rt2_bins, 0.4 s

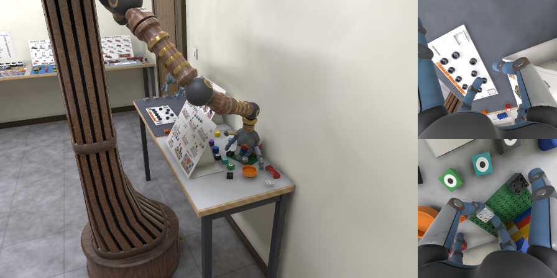R 604 -297 27, -4 10 -99, 91 41 1, 28, tips 0 -25 178, 118 0 177, 1 23 177, -116 0 177. L 484 552 119, 0 0 -100, 92 38 0, 40, tips 0 30 179, 146 0 157, 0 -30 178, -146 0 157. Base. Camera -115 -1546 864, 34 82 -45, 92 -38 0

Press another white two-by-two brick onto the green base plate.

0 127 128 130 128 128 128 210 128 125 128 128 128 128 128 131 128 128 128 128 128 128 128 128 128 128 202 128 128 128 128 128 128 128 128 128 128 128 128 128 128 128
